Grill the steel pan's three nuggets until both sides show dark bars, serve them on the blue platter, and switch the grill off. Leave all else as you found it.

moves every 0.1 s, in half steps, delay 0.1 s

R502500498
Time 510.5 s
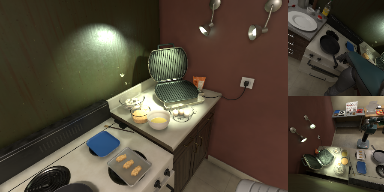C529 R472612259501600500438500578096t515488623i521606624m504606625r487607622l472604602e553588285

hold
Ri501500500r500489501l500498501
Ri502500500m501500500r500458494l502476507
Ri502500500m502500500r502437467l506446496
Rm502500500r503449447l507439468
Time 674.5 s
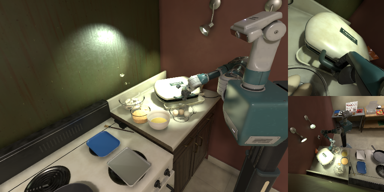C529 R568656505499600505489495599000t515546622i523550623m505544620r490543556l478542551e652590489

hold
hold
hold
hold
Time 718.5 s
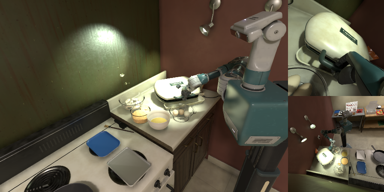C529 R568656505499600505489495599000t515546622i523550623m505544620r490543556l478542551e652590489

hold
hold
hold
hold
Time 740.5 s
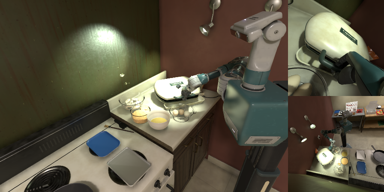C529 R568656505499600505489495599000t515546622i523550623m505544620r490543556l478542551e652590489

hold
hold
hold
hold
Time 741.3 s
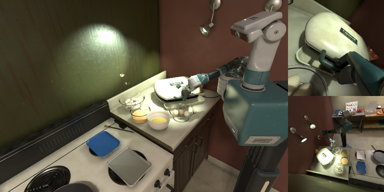C529 R568656505499600505489495599000t515546622i523550623m505544620r490543556l478542551e652590489

hold
hold
hold
hold
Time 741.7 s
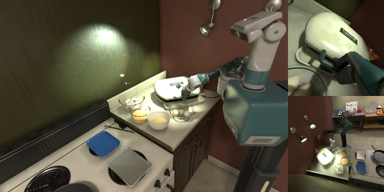C529 R568656505499600505489495599000t515546622i523550623m505544620r490543556l478542551e652590489

hold
hold
hold
hold
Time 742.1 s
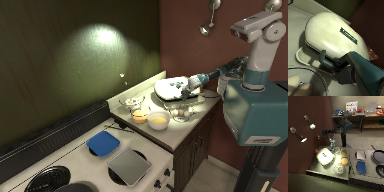C529 R568656505499600505489495599000t515546622i523550623m505544620r490543556l478542551e652590489

hold
hold
hold
hold
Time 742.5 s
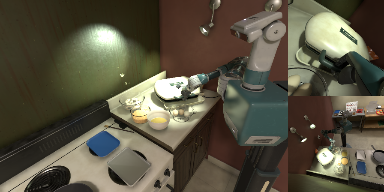C529 R568656505499600505489495599000t515546622i523550623m505544620r490543556l478542551e652590489

hold
hold
hold
hold
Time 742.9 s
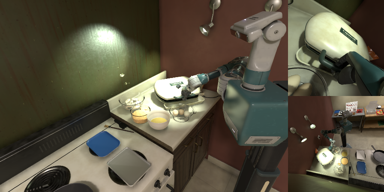C529 R568656505499600505489495599000t515546622i523550623m505544620r490543556l478542551e652590489

hold
hold
hold
hold
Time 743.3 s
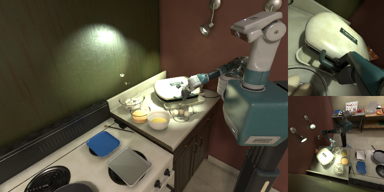C529 R568656505499600505489495599000t515546622i523550623m505544620r490543556l478542551e652590489

hold
hold
hold
hold
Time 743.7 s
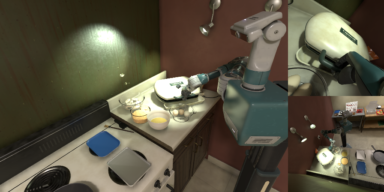C529 R568656505499600505489495599000t515546622i523550623m505544620r490543556l478542551e652590489

hold
hold
hold
hold
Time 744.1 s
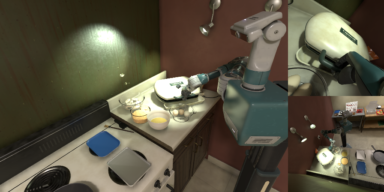C529 R568656505499600505489495599000t515546622i523550623m505544620r490543556l478542551e652590489

hold
hold
hold
hold
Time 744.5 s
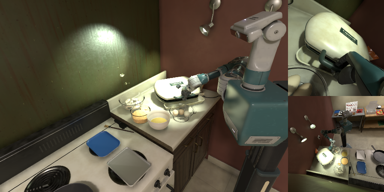C529 R568656505499600505489495599000t515546622i523550623m505544620r490543556l478542551e652590489

hold
hold
hold
hold
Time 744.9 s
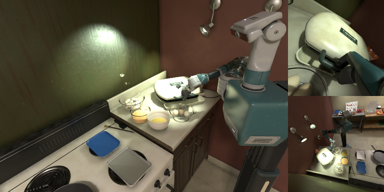C529 R568656505499600505489495599000t515546622i523550623m505544620r490543556l478542551e652590489

hold
hold
hold
hold
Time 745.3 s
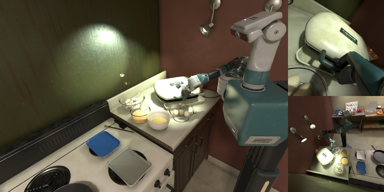C529 R568656505499600505489495599000t515546622i523550623m505544620r490543556l478542551e652590489

hold
hold
hold
hold
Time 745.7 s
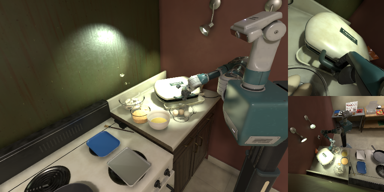C529 R568656505499600505489495599000t515546622i523550623m505544620r490543556l478542551e652590489

hold
hold
hold
hold
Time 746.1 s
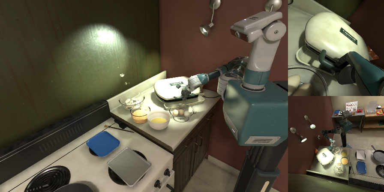C529 R568656505499600505489495599000t515546622i523550623m505544620r490543556l478542551e652590489

hold
hold
hold
hold
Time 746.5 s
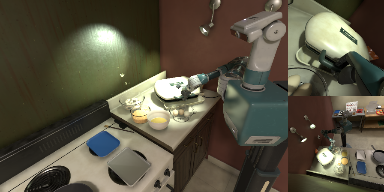C529 R568656505499600505489495599000t515546622i523550623m505544620r490543556l478542551e652590489

hold
hold
hold
hold
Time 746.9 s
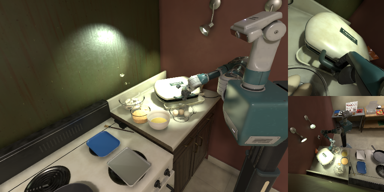C529 R568656505499600505489495599000t515546622i523550623m505544620r490543556l478542551e652590489

hold
hold
hold
hold
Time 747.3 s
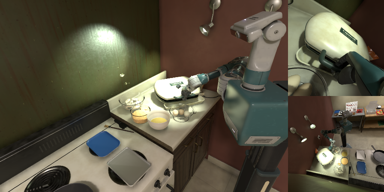C529 R568656505499600505489495599000t515546622i523550623m505544620r490543556l478542551e652590489

hold
hold
hold
hold
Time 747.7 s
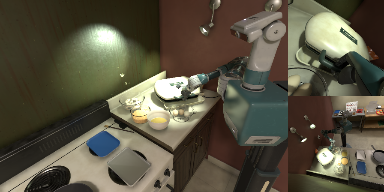C529 R568656505499600505489495599000t515546622i523550623m505544620r490543556l478542551e652590489

hold
hold
hold
hold
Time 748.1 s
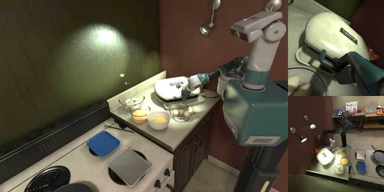C529 R568656505499600505489495599000t515546622i523550623m505544620r490543556l478542551e652590489

hold
hold
hold
hold
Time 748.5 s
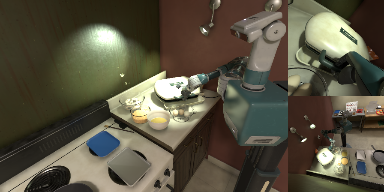C529 R568656505499600505489495599000t515546622i523550623m505544620r490543556l478542551e652590489

hold
hold
hold
hold
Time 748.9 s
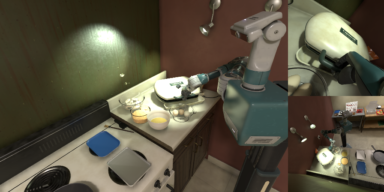C529 R568656505499600505489495599000t515546622i523550623m505544620r490543556l478542551e652590489

hold
hold
hold
hold
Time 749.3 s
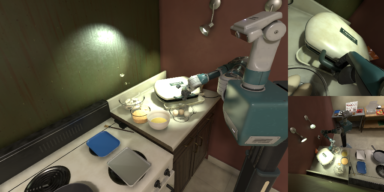C529 R568656505499600505489495599000t515546622i523550623m505544620r490543556l478542551e652590489

hold
hold
hold
hold
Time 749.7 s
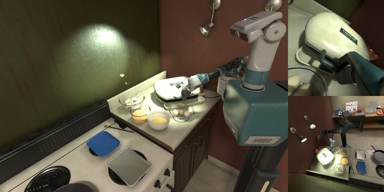C529 R568656505499600505489495599000t515546622i523550623m505544620r490543556l478542551e652590489

hold
hold
hold
hold
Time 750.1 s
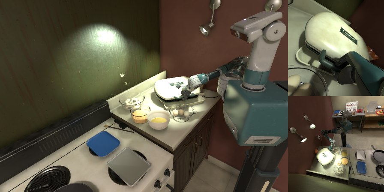C529 R568656505499600505489495599000t515546622i523550623m505544620r490543556l478542551e652590489

hold
hold
hold
hold
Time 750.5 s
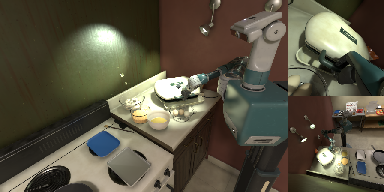C529 R568656505499600505489495599000t515546622i523550623m505544620r490543556l478542551e652590489

hold
hold
hold
hold
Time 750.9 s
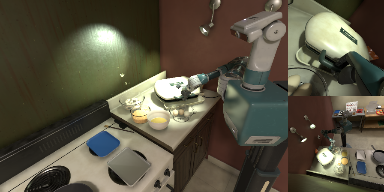C529 R568656505499600505489495599000t515546622i523550623m505544620r490543556l478542551e652590489

hold
hold
hold
hold
